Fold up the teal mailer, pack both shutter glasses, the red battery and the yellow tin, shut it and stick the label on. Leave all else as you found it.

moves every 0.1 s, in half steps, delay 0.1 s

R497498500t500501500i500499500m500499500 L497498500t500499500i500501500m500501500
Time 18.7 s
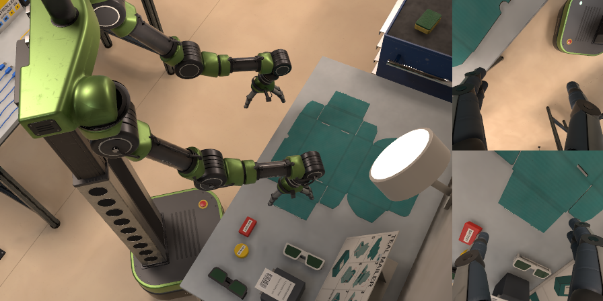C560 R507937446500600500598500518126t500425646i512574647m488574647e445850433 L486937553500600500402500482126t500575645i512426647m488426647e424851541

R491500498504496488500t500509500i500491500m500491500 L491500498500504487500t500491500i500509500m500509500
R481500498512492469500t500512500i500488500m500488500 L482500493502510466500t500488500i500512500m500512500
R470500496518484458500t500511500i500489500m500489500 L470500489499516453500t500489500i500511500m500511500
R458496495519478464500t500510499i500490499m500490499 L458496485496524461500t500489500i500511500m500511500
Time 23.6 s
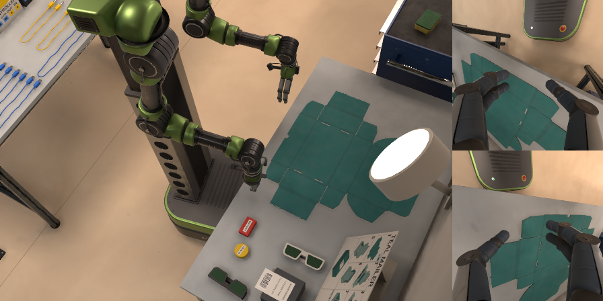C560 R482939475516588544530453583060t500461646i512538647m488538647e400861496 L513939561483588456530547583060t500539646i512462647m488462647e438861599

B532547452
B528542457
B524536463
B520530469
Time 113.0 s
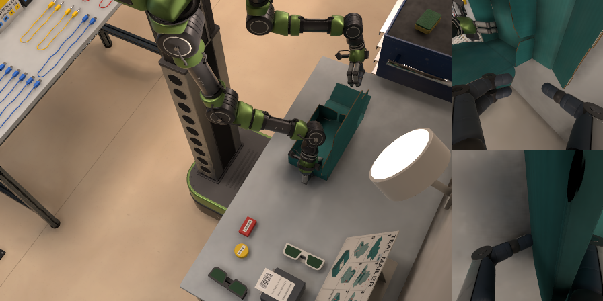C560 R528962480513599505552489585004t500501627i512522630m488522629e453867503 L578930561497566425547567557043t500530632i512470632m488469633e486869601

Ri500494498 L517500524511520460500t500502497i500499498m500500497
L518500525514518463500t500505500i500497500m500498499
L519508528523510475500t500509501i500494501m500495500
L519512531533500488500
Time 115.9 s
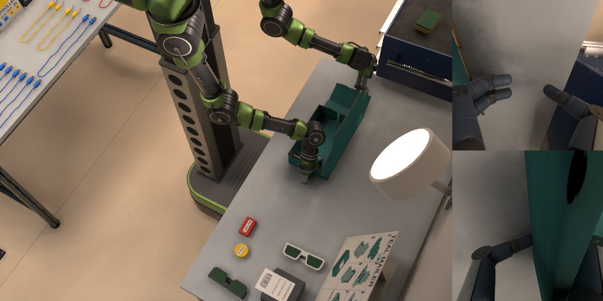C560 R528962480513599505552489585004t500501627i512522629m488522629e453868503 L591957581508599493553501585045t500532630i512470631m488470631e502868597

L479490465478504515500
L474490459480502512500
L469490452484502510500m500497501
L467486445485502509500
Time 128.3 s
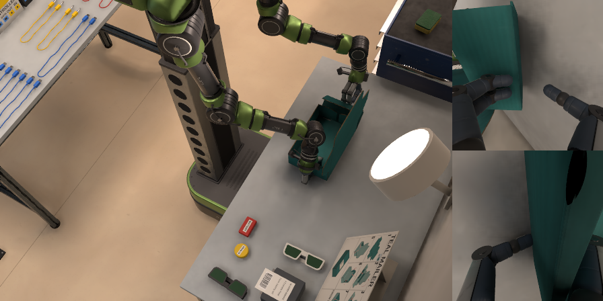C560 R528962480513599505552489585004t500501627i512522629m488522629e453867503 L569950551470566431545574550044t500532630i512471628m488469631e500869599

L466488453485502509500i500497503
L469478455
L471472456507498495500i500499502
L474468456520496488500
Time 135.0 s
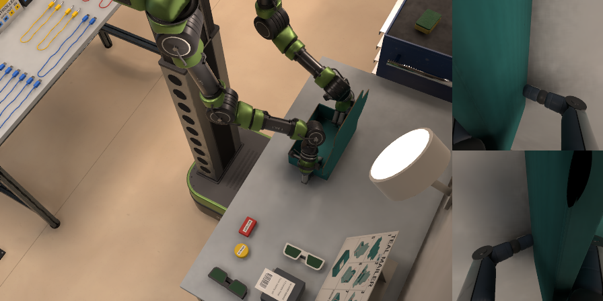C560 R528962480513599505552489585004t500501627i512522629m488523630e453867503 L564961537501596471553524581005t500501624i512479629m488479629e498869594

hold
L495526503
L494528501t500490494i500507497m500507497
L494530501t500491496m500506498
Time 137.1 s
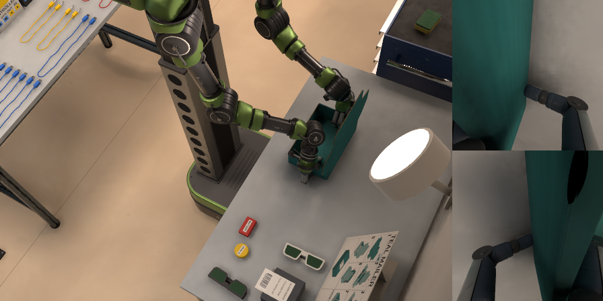C560 R528962481513599504552489585004t500501627i512522629m488523630e454867503 L564962537500595470553526581009t500502625i512476629m488477629e498869594

Lt500499502m500500501
hold
hold
hold
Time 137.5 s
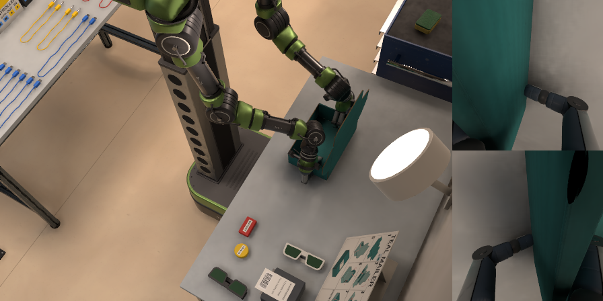C560 R528962481513599504552489585004t500501627i512522629m488523630e454867503 L564962537500595470553526580010t500503625i512475630m488476630e498869594

Lt500499502i500501500
hold
Lm500500499
Li500501500
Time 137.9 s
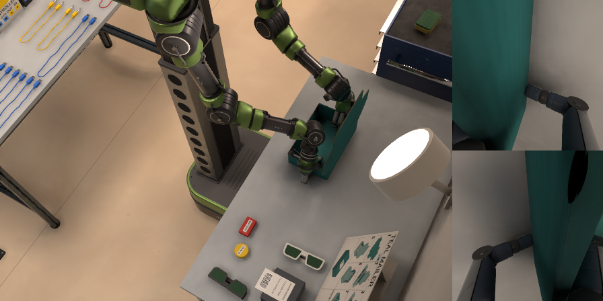C560 R528962481513599504552489585004t500501627i512522629m488523630e454867503 L564962537499595470553526580010t500503625i512475630m488476630e498869594

hold
hold
hold
hold
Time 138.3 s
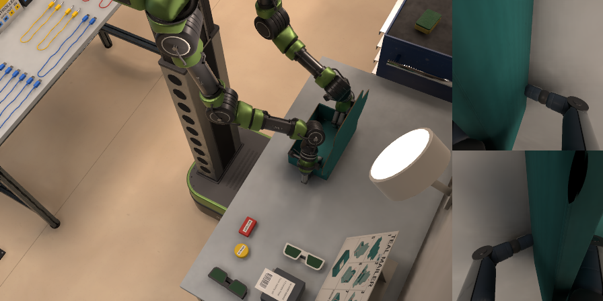C560 R528962481513599504552489585004t500501627i512522629m488523630e454867503 L564962537499595470553526580011t500503625i512475630m488475630e498869594

L494532501m500501500
hold
Lt500500503i500501500
Lm500500501
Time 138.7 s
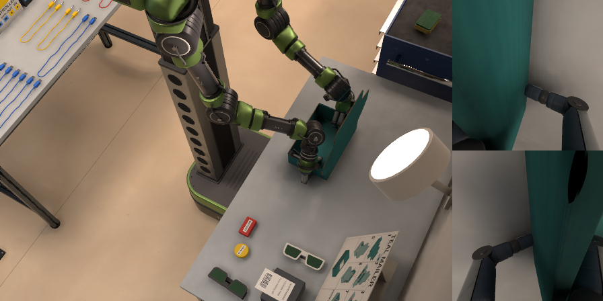C560 R528962481513599504552489585004t500501627i512522629m488523630e454867503 L564962537499595469553526580011t500503625i512475630m488475630e498869594

Li500500501
L493532499t500500503m500499500
hold
Lt500500503
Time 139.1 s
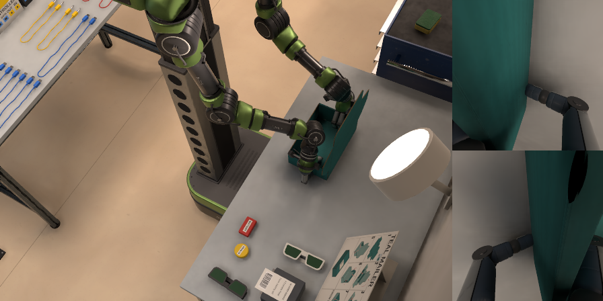C560 R528962481513599504552489585004t500501627i512522629m488523630e454867503 L563962537499595469553526580013t500504626i512473631m488474631e498869594

hold
L494532501
L494532501496502502500t500500502
hold
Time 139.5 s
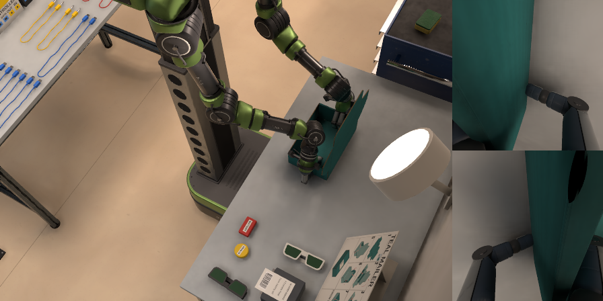C560 R528962481513599504552489585004t500501627i512522629m488523630e453867503 L563962537499595469553527580014t500505627i512473631m488474630e499869594

hold
hold
L496512505501502498500t500497500i500503499m500502500
L498496506505502497500
L498492506505502497500
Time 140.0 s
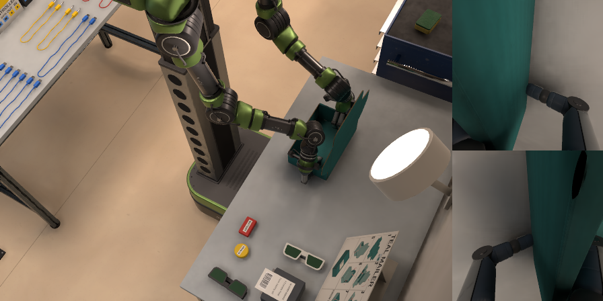C560 R528962481513599505552489585004t500501627i512522629m488523629e453868503 L564962537499596471554525581013t500505628i512474630m488474630e498869594

Lt500497499m500502499
Lt500497498
Lt500496497i500502499m500502499
Lt500495497
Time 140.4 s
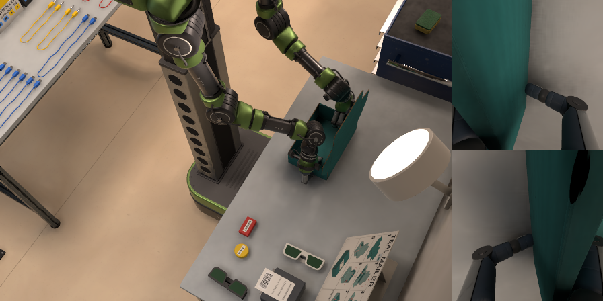C560 R528962480513599505552489585004t500501627i512522629m488523629e453868503 L563961537500596472555523581012t500504629i512475630m488475630e498869594

Li500503499m500502499
Lt500495497m500503499
Lt500494496i500503499
Li500504499m500503499
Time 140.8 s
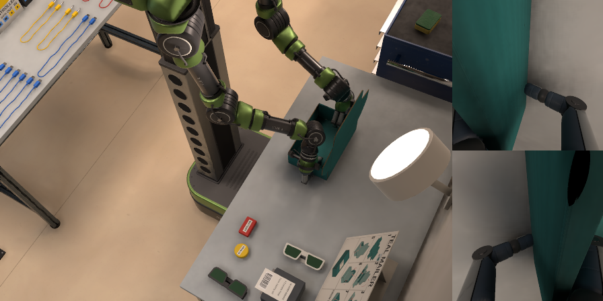C560 R528962480513599505552489585004t500501627i512522629m488523629e453868503 L563961537500596472554523581009t500503628i512477630m488477629e498869594

Lt500493495m500503499
Ri500494498m500493498 Lt500492495i500504499m500503499
Lm500503499
Lt500491494i500504499m500503499
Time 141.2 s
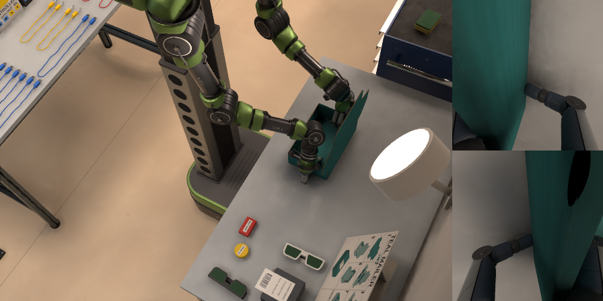C560 R528962481513599505552489585004t500501627i512522629m488523629e453868503 L563961537500596472554523581006t500502628i512479629m488479629e498869594

hold
L498502499497500500500t500490493i500504499m500504499
L497512498492500504500
L495518496488500506500t500489492i500505499m500505499
L494518498
L496518499t500489493i500506498m500506498
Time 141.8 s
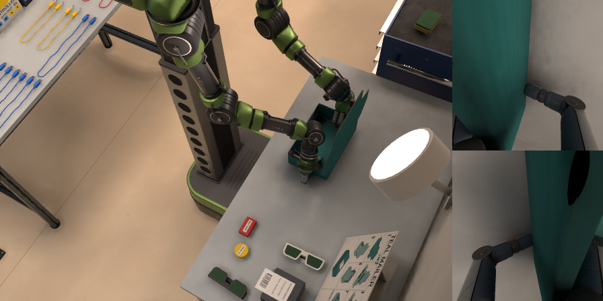C560 R528962481513599505552489585004t500501627i512522629m488522629e453867503 L563961537499595470553525581005t500502628i512480629m488480629e498869594

L496518499
Lt500488492i500507497m500506497
hold
Lt500487491i500507497m500507497
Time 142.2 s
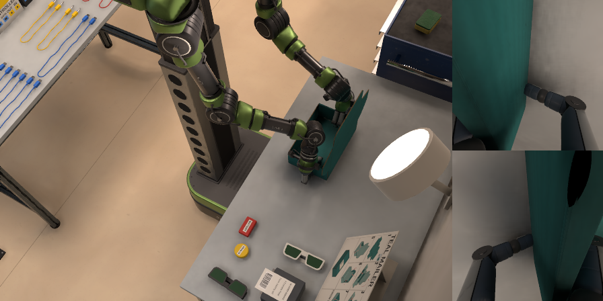C560 R528962481513599505552489585004t500501627i512522629m488523629e453867503 L563961537500596471553525581004t500502628i512481629m488481629e498869594

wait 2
L496524499t500486491
L494532498t500488492i500506498m500506498
L494534498t500489493i500505498m500505498
L494534498492504504500t500490495i500504499m500504499
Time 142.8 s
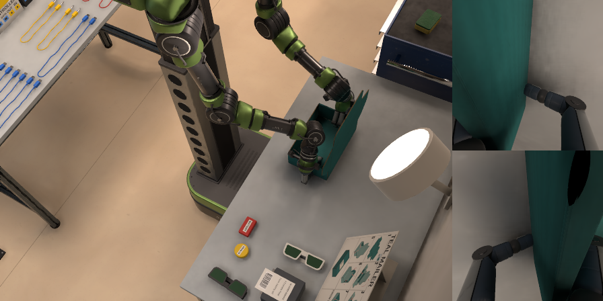C560 R528962481513599504552489585004t500501627i512522629m488523629e453867503 L563962537500596471553525581004t500502627i512481628m488481629e498868594

hold
Lt500491496m500503499
Li500503499
hold
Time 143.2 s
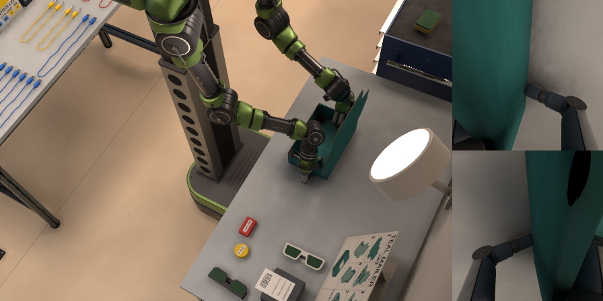C560 R528962481513599504552489585004t500501627i512522629m488523629e454867503 L563962537500596471553525581005t500502627i512480628m488481629e499869593

hold
hold
Lt500492498i500502500m500502500
L494534498t500494499i500501501m500501500
Lt500496500i500500501m500499501
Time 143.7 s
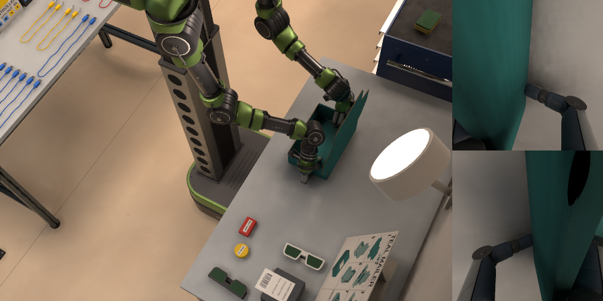C560 R528962481513599504552489585004t500501627i512522629m488523629e454867503 L563962537500596471553525581005t500502627i512480629m488480629e499869593

Li500499501
Lt500497501m500498501
L494534498i500499500
L494536498t500498501
Lm500499500
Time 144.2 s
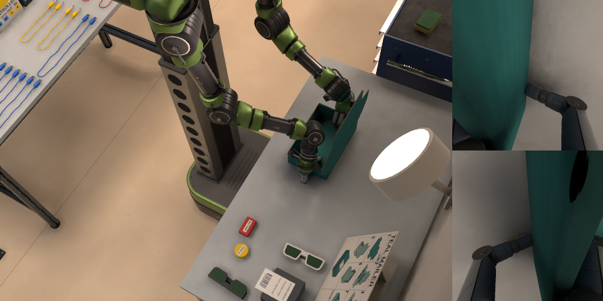C560 R528962481513599504552489585004t500501627i512522629m488522629e453867503 L563962537500595470553525581008t500503627i512477630m488478630e499869593

Li500501500
Lt500498502
Lm500499500
hold
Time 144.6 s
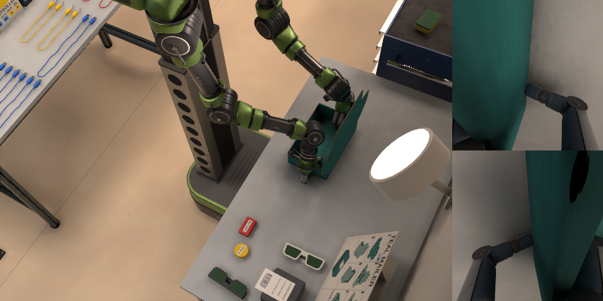C560 R528962481513599504552489585004t500501627i512522629m488522629e453867503 L563962537499595470553526581009t500503627i512476630m488478630e499869593

hold
hold
hold
hold
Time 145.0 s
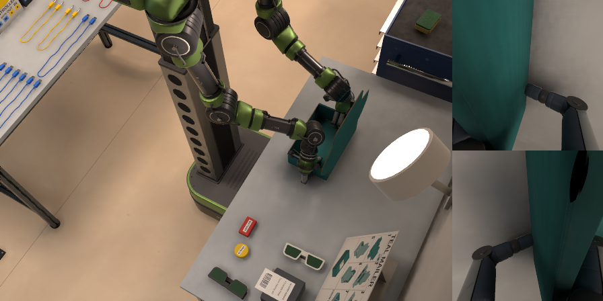C560 R528962481513599504552489585004t500501627i512522629m488522629e453867503 L563962537499595470553526581010t500503627i512476630m488477630e499869593

hold
hold
L494536498
hold
L496538499495504503500
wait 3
L494528501
L494518501
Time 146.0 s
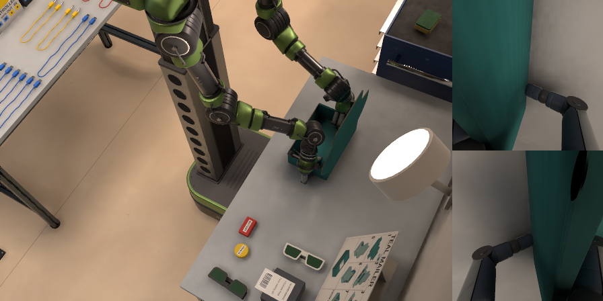C560 R528962481513599504552489585004t500501627i512522629m488522629e453867503 L563962537499595470554525580010t500503627i512476630m488477630e499869593

L496510502
L496502502
L496498502498502499500
L497496500504500495500
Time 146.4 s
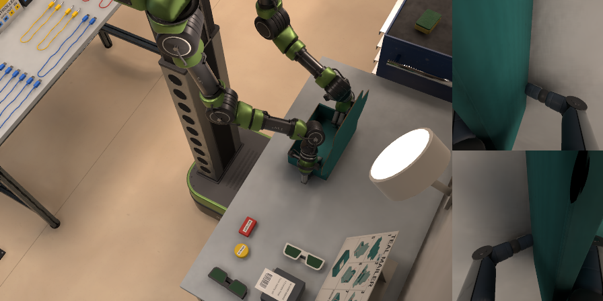C560 R528962481513599505552489585004t500501627i512522629m488522629e453868503 L563962537498595470554526580010t500504629i512476630m488477630e498869594

hold
Li500500501
hold
hold
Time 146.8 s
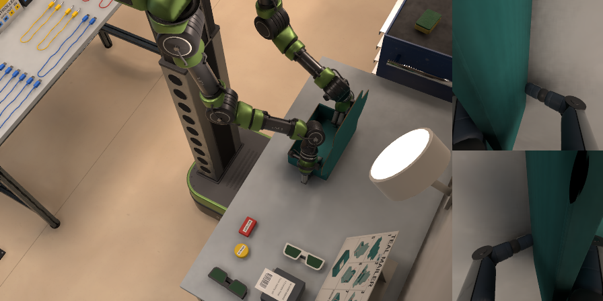C560 R528962480513599505552489585004t500501627i512522629m488522629e453868503 L563961537500596472554523581010t500503630i512476631m488477630e498869594

R499504504498500499500t500503499i500495499m500495499 Lt500498499
R499500507498500496500t500501500i500498500m500498500 Lt500499500
R500498510498498493500t500499500i500501500m500501500 L494498498t500501500i500499500m500499500
R501494511499498489500t500498500i500502500m500502500 L493496497498500499500t500502500i500498500m500497500
R503492510500498487500t500498500i500504500m500504500 L490494497t500503500i500496500m500496500
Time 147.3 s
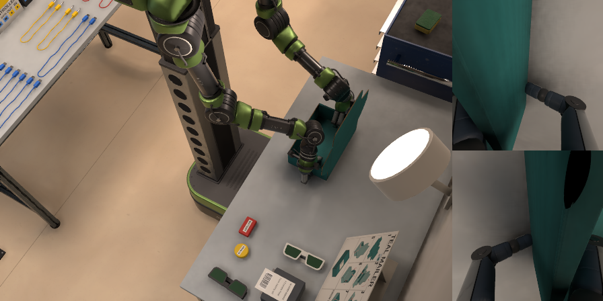C560 R528962481515599504551489585007t500499628i512523630m488523630e450868503 L563961537500596472554524581012t500505631i512476631m488476630e497869595

R503492510501500486500t500497499i500505500m500505500 L491494498498500496500t500504499i500495500m500495500
Rt500483499i500512507m500512507 L493494499t500520498i500488507m500489507
R502496504501500493500t500467501i500518517m500518516 Lt500530499i500482516m500482516
Rt500462508i500516514m500515514 Lt500533505i500485513
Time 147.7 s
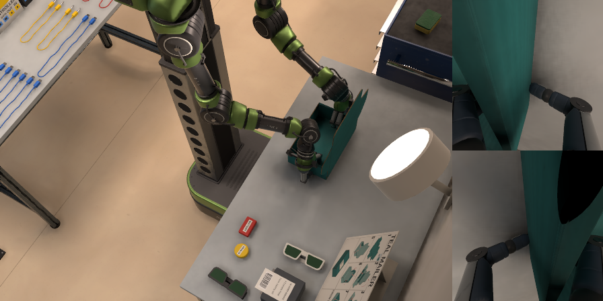C560 R529960482522597504550485585027t500488628i512531634m488532634e447868504 L562960537502596471555523580034t500518630i512467635m488468634e496869596

Rt500478508i500508508m500507508 Lt500517507i500494507m500494508
Rt500492506i500508505m500502503 Li500500502m500500502
Ri500508504m500498499 Lt500504505i500503498m500503497
R501492506503500500500t500498503i500509503m500496495 L499492502t500505505i500505495m500504494
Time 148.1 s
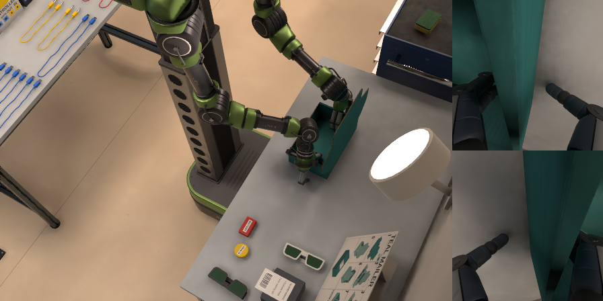C560 R529959482523597505550484585063t500462636i512541645m488544646e446868504 L562959536503596471555523580063t500536635i512456646m488457646e496869596

R503462512509498495500t500498503i500510503m500495494 L499464504t500506504i500505493m500504493
R503430515510498490500i500504501m500497495 L498434506t500507503
R499408514506498489500t500500501i500496498 L495412509498500496500t500502500m500501498
R488404511497498490500t500501499i500492495 L488406511497500490500t500498499
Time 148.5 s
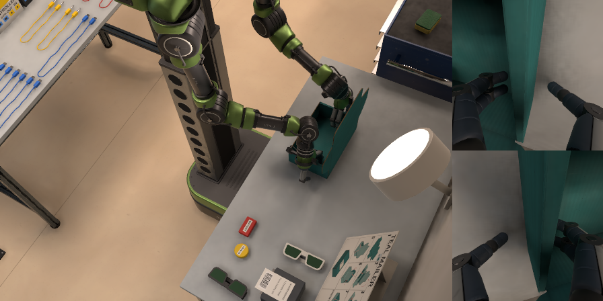C560 R530952484526596509548479585067t500460639i512550648m488538640e440869505 L563952537502596471555523580063t500542639i512462639m488462639e493869599

R483406509493500492500i500491493 L484408513498500486500t500497498
R483424505492500494500i500495494 L487426510499498489500
R490454503i500496495 L492454507
hold
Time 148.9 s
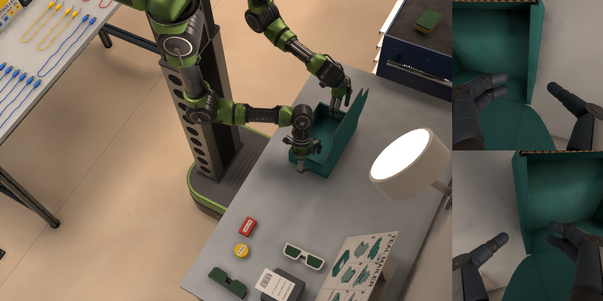C560 R528937485530595506547480586060t500461638i512540641m488538639e434869505 L560937539509595470556520581060t500539638i512462638m488462639e488869604

hold
hold
hold
hold
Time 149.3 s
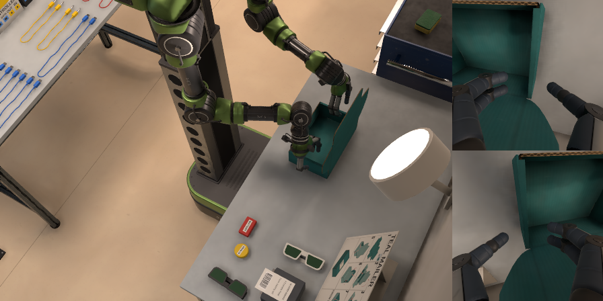C560 R528936485531595506547480586059t500461638i512538639m488538639e434869505 L561936539509595470556520581060t500539637i512462638m488462639e488869604

hold
hold
hold
hold
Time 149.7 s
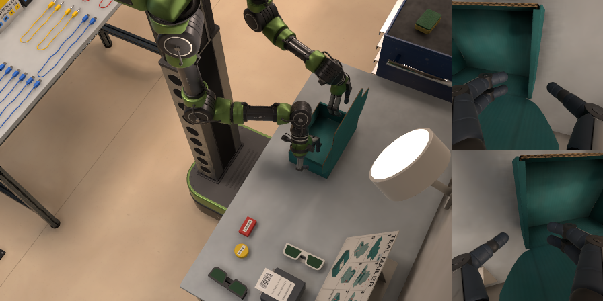C560 R528936485531595506547480586059t500461638i512538639m488538639e433869505 L560936539509595470556520581060t500539637i512462638m488462639e488869604

R497500500 L497500500t500502501i500498501m500498501
Lt500510506i500491506m500490506
Lt500523509i500480509m500480509
Lt500529507i500474507m500474507
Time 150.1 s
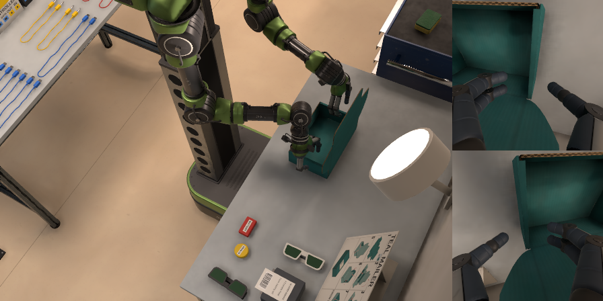C560 R528936485531595506547480586059t500461638i512538639m488538639e433869505 L560936539509595470556520581066t500542639i512459640m488459641e488869605

Lt500524502i500478503m500478503
hold
Lt500506499i500491499m500492499
Lt500503500
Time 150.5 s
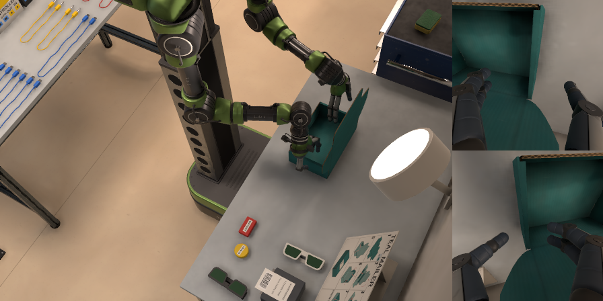C560 R527936485531595506547480586059t500461638i512538639m488538639e433869505 L560936539509595470556520581126t500573645i512430647m488430647e488869605

hold
Rt500498501i500502501m500502501
Rt500489505i500510505m500510505 Lm500499500
Rt500476509i500520508m500520508
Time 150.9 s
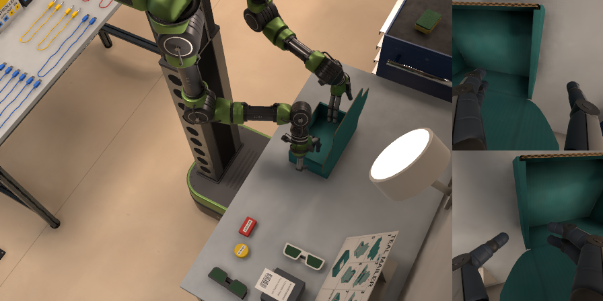C560 R527936485531595506547480586062t500460638i512539640m488539640e433869505 L560936539509595470556520581126t500575646i512426646m488427647e488869605

Rt500470507i500526507m500526507
Rt500476503i500522504m500522504
Ri500513501m500513501
Rt500494499i500509499m500508499
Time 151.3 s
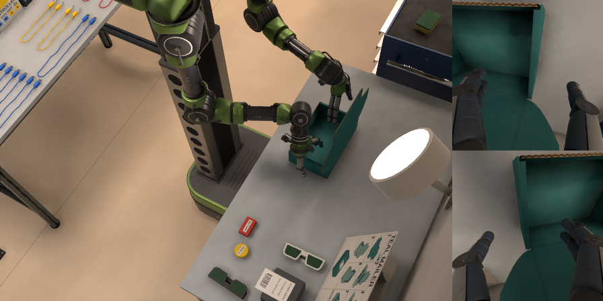C560 R527936485531595506547480586123t500428646i512568648m488568648e433869505 L560936539509595470556520581126t500575646i512426646m488426647e488869605

hold
Ri500503499m500503499
R484496485500504500500t500508500i500492500m500492500 L499494502t500491500i500509500m500509500
R459488455499512504500t500512500i500488500m500489500 L499486502t500488500i500513500m500512500
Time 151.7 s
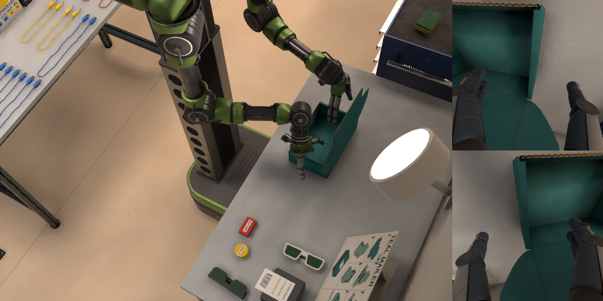C560 R527936485531595505547480586126t500426646i512572647m488571647e433869505 L560936539509595470556520581126t500573646i512428647m488428647e488869605

R433480421501520508500t500511500i500489500m500489500 L498478503t500489500i500512500m500511500
R413474397501526511500t500510499i500490499m500490499 L498474503t500490499i500511499m500510499
R403474387503528512500t500511499i500489499m500490499 L499472502t500490500i500505500m500510500
R399474383502528514500t500502500i500499500m500499500 L499474502t500496500i500505500m500504500
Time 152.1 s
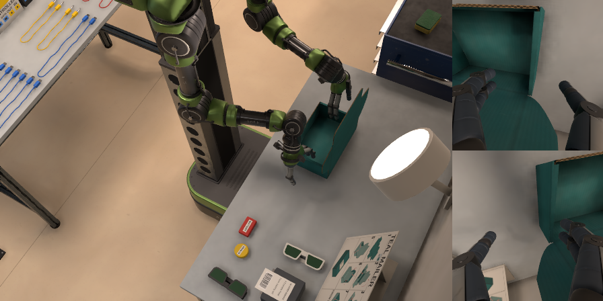C560 R514933470526596503559482579097t500442646i512556647m488556647e428869508 L560932539509595470556520581098t500559646i512443646m488443647e487869605

R398476380502530514500t500513501i500490501m500491501 L499474502t500496500i500504500m500504500
R398482380500530516500t500503500i500497500m500498500 L499474502t500495500i500506500m500504500
R398494380500530516500t500515500i500488500m500488500 L499474502t500498500i500502500m500502500
R398506380500530516500t500499499i500500499m500500499 L499474502t500493500i500506500m500505500
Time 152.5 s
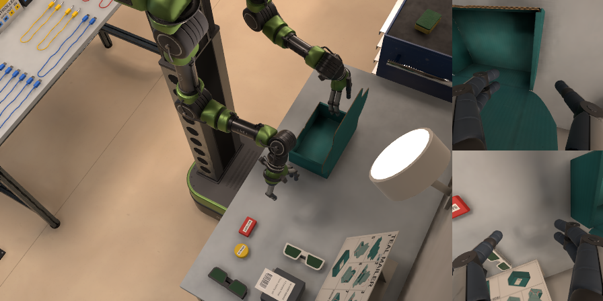C560 R497930449519598501573486567083t500450646i512550647m488550647e429869510 L560928539509595470556520581089t500554646i512448646m488447647e487869605

R398522380500530516500i500502500 L498478503t500501500i500499500m500499500
R398532380500530516500 L499478502m500499500
R400540382500528516500t500497500m500502500 L499482502
R402544383500528516500 L499482502
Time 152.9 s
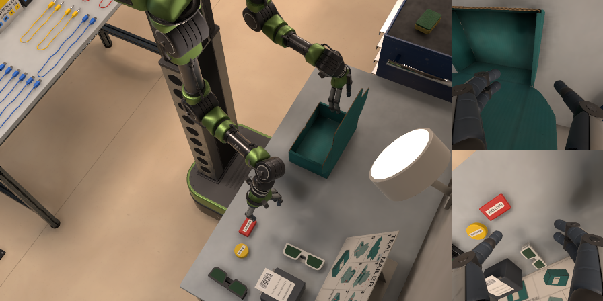C560 R482934432512599500583490555085t500449645i512551647m488551646e433869508 L560925540509595470556520581089t500554646i512448647m488447647e487869605

R407544390500528516500 L499482502
R412540396499526514500 L499482502
R427532416498522512500 L498482503
R446522439498516509500 L498482503
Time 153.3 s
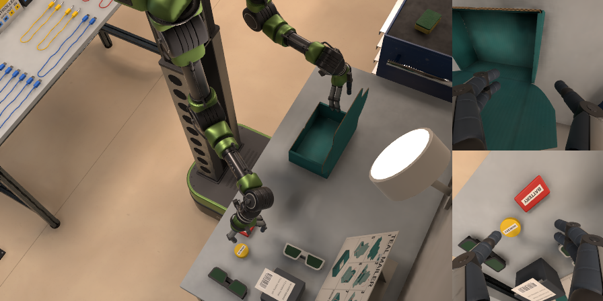C560 R465942412503600500592497540087t500447646i512551647m488552647e441868494 L560922539509595470556520581090t500554646i512447646m488447647e487869605

R469512465 L498486503
hold
R495500496499502502500 L500496503
hold
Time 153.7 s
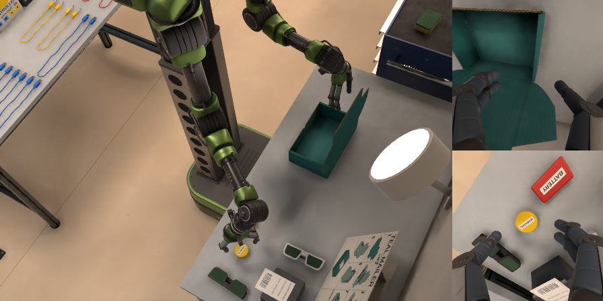C560 R461943407501600500593499536087t500447646i512551647m488552647e442868490 L560920540509595470556520581090t500554646i512447646m488447647e487869605

hold
hold
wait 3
R502498501
hold
